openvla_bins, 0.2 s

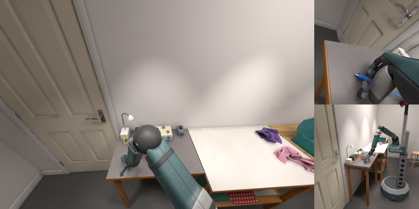R -235 467 798, -4 85 53, -67 -41 61, 10, tips 17 29 107, 17 65 108, 6 43 74. Base. Camera 827, 0 -84 -54

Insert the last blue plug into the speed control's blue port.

128 131 130 128 128 128 27 128 128 128 128 128 128 128 128 128 128 128 128
